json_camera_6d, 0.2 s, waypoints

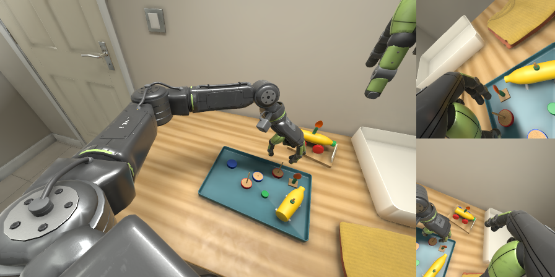R 240 -93 247, 0 72 69, 61 -55 57, 96, tips 15 -12 123, 24 105 124, 6 106 125, -10 40 66, -21 39 60. L 239 56 568, -1 72 70, -94 -25 24, 48, tips 15 -15 124, 24 -78 125, 6 -78 125, -10 -40 66, -21 -39 59. Base. Camera 1350, 0 -72 -70
{"right": {"position": [0.240, -0.093, 0.247], "rotation": [-0.793, -0.422, 0.440, 0.610, -0.551, 0.570], "gripper": 0.096, "thumb": [0.015, -0.012, 0.123], "index": [0.024, 0.105, 0.124], "middle": [0.006, 0.106, 0.125], "ring": [-0.010, 0.040, 0.066], "little": [-0.021, 0.039, 0.060]}, "left": {"position": [0.239, 0.056, 0.568], "rotation": [-0.349, 0.650, -0.675, -0.937, -0.252, 0.242], "gripper": 0.048, "thumb": [0.015, -0.015, 0.124], "index": [0.024, -0.078, 0.125], "middle": [0.006, -0.078, 0.125], "ring": [-0.010, -0.040, 0.066], "little": [-0.021, -0.039, 0.059]}, "base": [0.000, 0.000, 0.000]}

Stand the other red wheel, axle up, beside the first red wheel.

{"right": {"position": [0.240, -0.093, 0.247], "rotation": [-0.793, -0.422, 0.440, 0.609, -0.551, 0.570], "gripper": 0.096, "thumb": [0.015, -0.012, 0.123], "index": [0.023, 0.106, 0.124], "middle": [0.006, 0.106, 0.125], "ring": [-0.010, 0.040, 0.066], "little": [-0.021, 0.039, 0.060]}, "left": {"position": [0.252, 0.064, 0.584], "rotation": [-0.310, 0.666, -0.678, -0.951, -0.223, 0.216], "gripper": 0.048, "thumb": [0.015, -0.016, 0.124], "index": [0.024, -0.078, 0.125], "middle": [0.006, -0.079, 0.125], "ring": [-0.010, -0.040, 0.066], "little": [-0.021, -0.040, 0.059]}, "base": [0.000, 0.000, 0.000]}
